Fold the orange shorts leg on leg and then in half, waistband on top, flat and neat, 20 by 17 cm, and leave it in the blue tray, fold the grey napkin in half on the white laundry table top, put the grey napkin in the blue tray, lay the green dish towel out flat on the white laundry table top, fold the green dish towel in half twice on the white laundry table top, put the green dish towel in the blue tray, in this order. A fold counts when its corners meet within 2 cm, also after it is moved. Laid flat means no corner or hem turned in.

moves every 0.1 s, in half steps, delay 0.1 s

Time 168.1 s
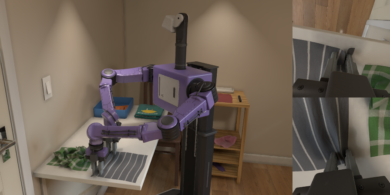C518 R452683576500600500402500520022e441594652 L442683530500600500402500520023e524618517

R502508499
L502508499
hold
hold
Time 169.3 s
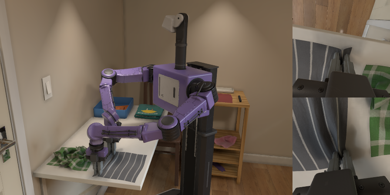C518 R453683576500600500402499520012e441594652 L442683530500600500402500520011e524618516

R503508501499500498497 L502508499500500500497
R503508501499500498497
L503508496
hold
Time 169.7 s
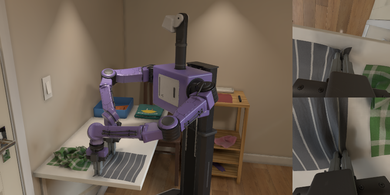C518 R453683576500600500402500520008e441594652 L442683530499600500402499520008e524618516

R502508499500500500497 L503508496501498497497
hold
R503508501502500499505 L501508497500498500505
L501508497500500500500
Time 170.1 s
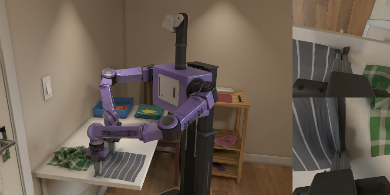C518 R453683576500600499402500520003e441594652 L442683530500600500402500520003e524618516

R502508499502500499497 L501508497500500500497
hold
R502508499500500500505 L501508497499500498505
hold
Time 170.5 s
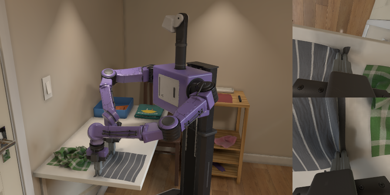C518 R453683576500600500402500520002e441594652 L442683530499600500402499520003e525618516

L501508497500500500497
hold
hold
L501508497499500498505
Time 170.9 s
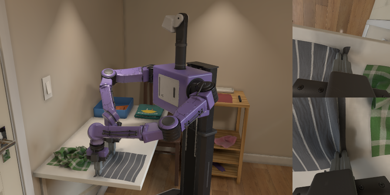C518 R453683576499600500402499520004e441594652 L442683530499600500402499520002e525618516

hold
hold
R499502498 L499502498500500500500
hold
hold
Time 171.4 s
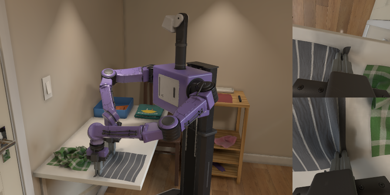C518 R453683576500600500402500520004e441594652 L443683530500600500402500520004e525618516

hold
hold
R500502500500500500497 L499502498500500500497
hold
hold
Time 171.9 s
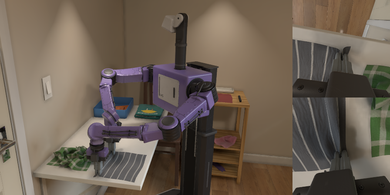C518 R453683576500600500402500520004e442594652 L442683530500600500402500520002e525618516

R500502500500500500504
hold
R500502500500500500504 L500502500500500500504
hold
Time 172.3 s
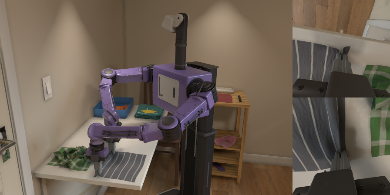C518 R453683576500600500402500520002e441594652 L442683530500600500402500521002e525618516

hold
R500500500
R500488500 L502488499
R503472501 L505472497
R504458500 L510456497500498500500
R505450502 L512450498
R510446502e499474507 L514446501
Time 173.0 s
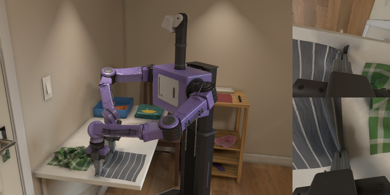C518 R453680576500600500402500520002e441591652 L443680529500600500402500520002e526616514

R514442504e499472512 L517442502
R519440506 L521440505
R522438507 L521438505
R523436506 L522436507
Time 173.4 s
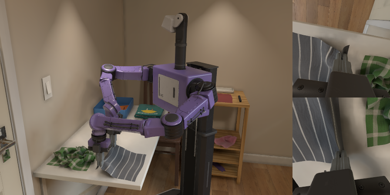C518 R455670577499600500402500520002e441586654 L446670529499600500402499520002e528612510

R522436507e503466510 L522436507
R515436510 L517436511
R508434519 L509434518e497470495
R502434521 L503432523e489472501
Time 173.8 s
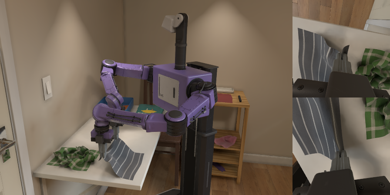C518 R459659578499600500402500520002e442580656 L449659531499600500402499520002e530607507

R501432524 L500432525
R500432525 L500432525
R500432525 L500434525
R490442528 L490442528
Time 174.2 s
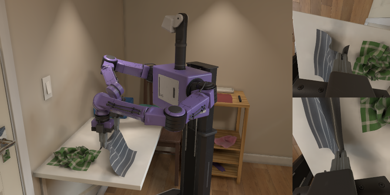C518 R459647582500600500402500520002e443573662 L450648535500600500402500520002e529602507

R478456532e502486542 L478454532
R468466537e499496546 L467466536
R461472538 L461470538
R461472538 L461470538
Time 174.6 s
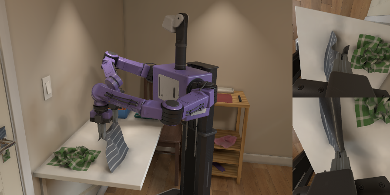C518 R457639587500600500402500520002e443569669 L447639540500600500402500520002e524596510

R463472537 L463470537500500500500
R465470537 L465472537
R465472537 L465472537
R472478528 L472480528
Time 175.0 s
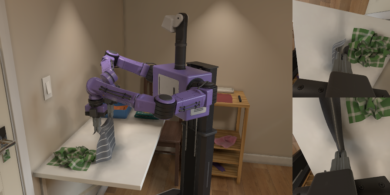C518 R450634593500600500402500520002e444568676 L440634546500600500402500520002e518592517

hold
L496496505
hold
hold
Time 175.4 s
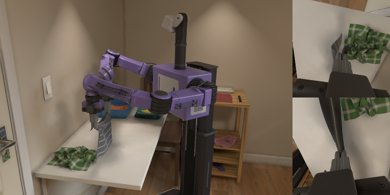C518 R447631597500600500402500520002e445568680 L437631550500600500402500520002e515590521

R500500500
hold
hold
hold
